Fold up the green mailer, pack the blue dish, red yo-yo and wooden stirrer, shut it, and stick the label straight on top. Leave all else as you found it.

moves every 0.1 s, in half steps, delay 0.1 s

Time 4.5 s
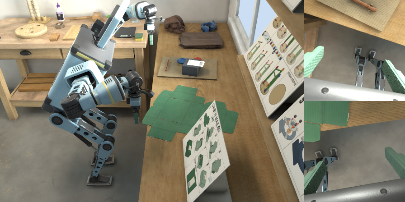C535 R471748560500600501501501400110e399710535 L492728749501600500501500400110e443696804

hold
R500496500 L500496500e506506500
R500486500e498484501 L500486500e513512500
R500474500e496472501 L500474500e516510500
R498462501e496460501 L500462500e517502496
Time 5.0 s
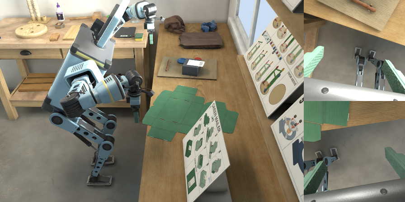C535 R471746559500600501501501400110e399709536 L492726749501600500501500400110e444697804

R500452500e495450504 L500452500500500497500e516492494
R500454500e495450504 L499454498e513488494
R500460500500500497500e496454501 L499460498e510482494
R501458502e496452501 L500458500e508476494
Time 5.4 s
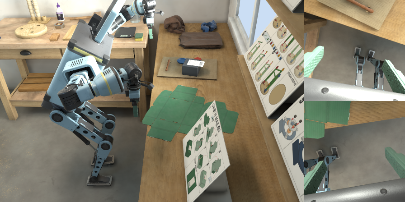C535 R470736559500600501501501400110e399698536 L491715749502600500501499400110e448696803

R500454500e497448503 L500452500e503466495
R500454500e498446504 L500454500e497458497
R500456500e498448504 L500458500e495458497
R500462500e497452503 L500462500e496462498
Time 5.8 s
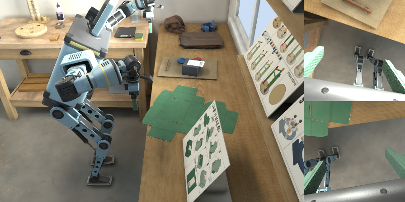C535 R470726560501600501501501400110e398687537 L491705749502600500501500400110e448688801

R500458500e497450503 L500458500e495458497
R500456500e497446503 L500456500e495456497
R500458500e495444504 L500460500e493458498
R501458502e495442504 L500458500e492458497
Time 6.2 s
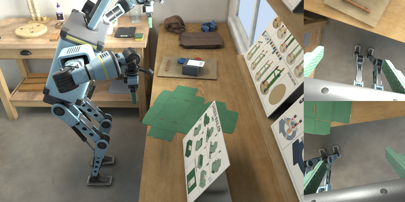C535 R470716559501600501501501400110e397675538 L491696749502600500501500400110e447679800

R501458502e497442505 L500458500e493460495
R500464500e497444505 L500464500e493464495
R500474500e498448504 L502474499e492468497
R503484500e500452503 L502484499e490470498
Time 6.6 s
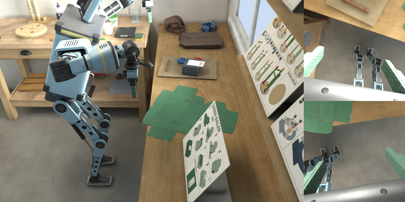C535 R470708560501600501501501400110e396663539 L491687749502600500501500400110e446670799

R503498500500500503500e504474502 L503500500500500503500
Re504494502
hold
L499492498
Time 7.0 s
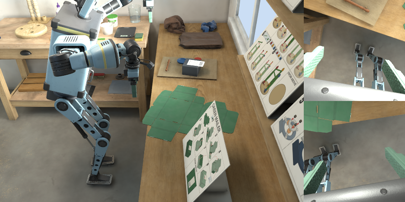C535 R471708560499600501501501400110e397656539 L492688749500600500501500400110e445667799

hold
hold
B504496493
B512489479
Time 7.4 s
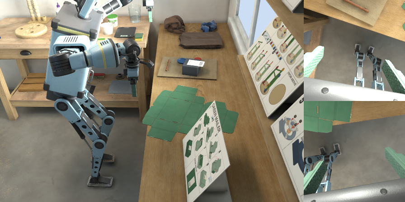C535 R470707559499600500501500400110e397656539 L492687748501600500501500400110e445667799

B521482464
B528475452
B532469443
B534466438
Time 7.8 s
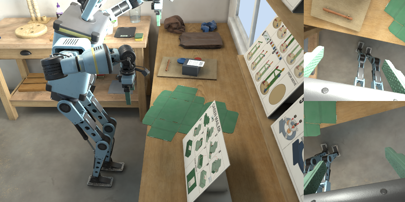C535 R465707540500600500489500401110e391656531 L509687725500600499489499401110e465667784

B534467438
B532469442
B528474450
B521480462
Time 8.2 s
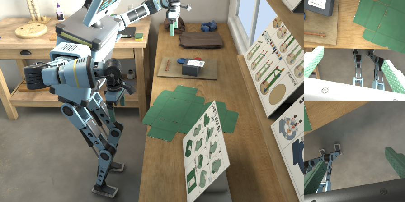C535 R452707511500600501470501404110e377656515 L530687684500600500471500404110e497667751

B513488477
B505496491
hold
hold
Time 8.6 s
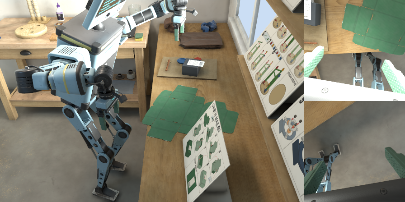C535 R447707502500600501465501406110e370656510 L534687670500600500465500406110e509667734

hold
hold
hold
hold
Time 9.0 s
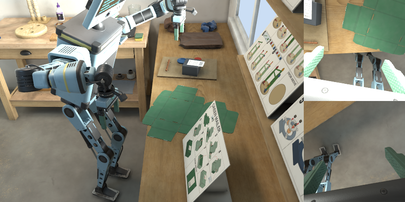C535 R447707502500600501465501406110e370656510 L534687671500600499466500406110e509667735

hold
hold
R499502498
R498506494498498501500
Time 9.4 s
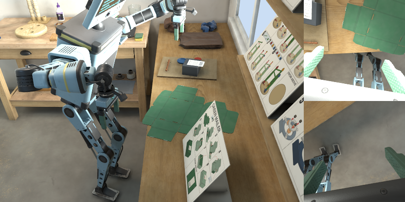C535 R447707503500600501465500406110e371656510 L534687672500600499465500406110e509667735

R495510491497496503500 L500500500
R491516489494496502500
R487522485494494502500
R486526480493492504500
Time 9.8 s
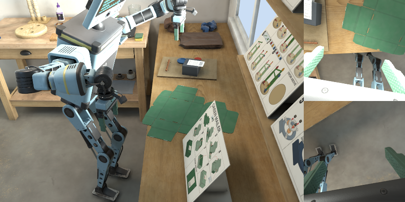C535 R445710501498600498468497405110e370658510 L534687671500600499465500406110e509667735

R483530477491490505500
R482536476491488508500
R481540474489486509500
R481544474488484508500
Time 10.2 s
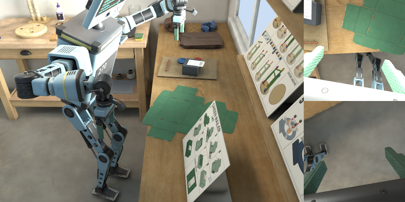C535 R442716496495600492475491404110e368662509 L534687671500600499465500406110e509667735

R481546474487482509500e494538492
R481550474486478512500e494540492
R484552475485476513500e496540493
R486554478485474513500e499546493
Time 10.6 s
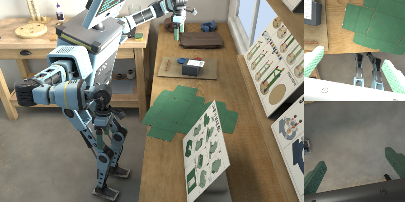C535 R438727490490598481490480402110e367670507 L534687671500600499465500406110e509667735

R490556482485470513500e498550494
R495556485483468514500e500548494
R504554489483466514500e506548495
R510556497482462516500e507556496
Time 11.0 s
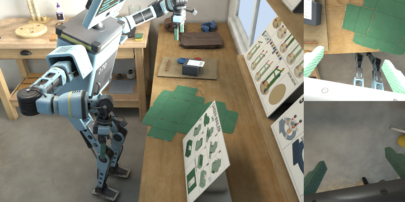C535 R436740486486593465518467407110e367680506 L534687671500600499465500406110e509667735

R518552500480458514500e512556498
R526546506480456514500e517554499
R537542516479454513500e523554499
R546536524476452512500e527554501
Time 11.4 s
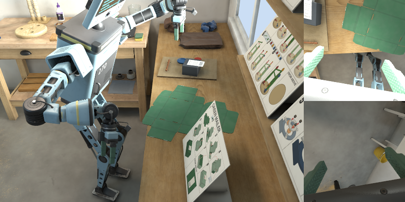C535 R440750487490586450546460421110e369692505 L534687671500600499465500406110e509667735

R553532531476450512500e528554502
R560526536475444514500e532552504
R562526542473440518500e534550506
R564518548469438519500e535546507
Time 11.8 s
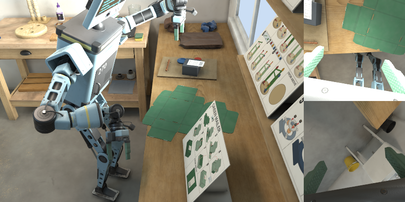C535 R452757494506575434576454454110e376705506 L534687671500600500465500406110e509667735

R568514561467436520500e537546510
R571518574468430524500e539546512
R570518579468428527500e539540512
R564520585468430530500e539536512
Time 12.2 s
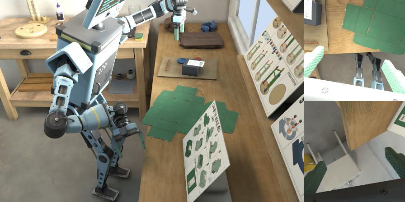C535 R469762510534559427593466516110e384715508 L534687671500600499465500406110e509667735

R560516588467432529500e537532513
R555512592465432527500e536528514
R552508598461434525500e539526514
R547504602457436521500
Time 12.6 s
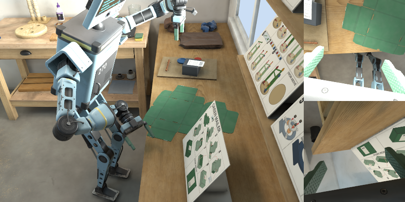C535 R481764530559550437574496567110e393722511 L534687671500600499465500406110e509667735

R541500604455436518500
R535496606455438515500
R530492606454442510500
R523488607451444507500
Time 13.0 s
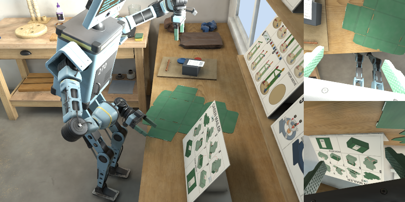C535 R489764551578541452539527588110e401728514 L534687671500600499465500406110e509667735

R514488606450446503500
R509486603452450499500
R503484600453452498500
R498482596454456495500e537504513
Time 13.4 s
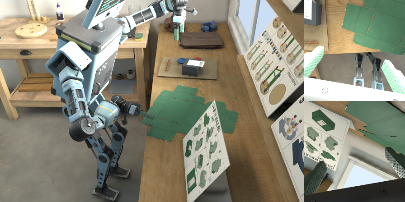C535 R492761574593528474504561579110e409732519 L534687671500600499465500406110e509667735

R493482590454460492500
R489484586457462489500
R484484580461464488500
R482484571463468487500
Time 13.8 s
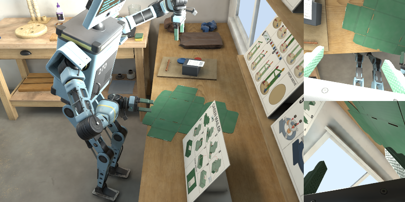C535 R490757597599515500487587548110e417733522 L534687671500600499465500406110e509667735

R480486567466472487500
R480486559468474488500
R479486552473478486500
R478490545476480487500
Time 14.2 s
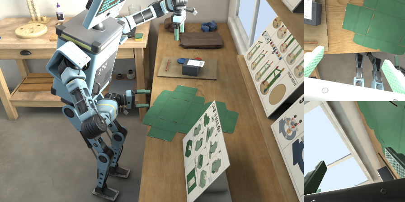C535 R485754609598508516488596524110e421734525 L534687671500600499465500406110e509667735

R480492541480482488500e521496509
R483492533482486491500
R488492526485490492500
R488494520489492493500
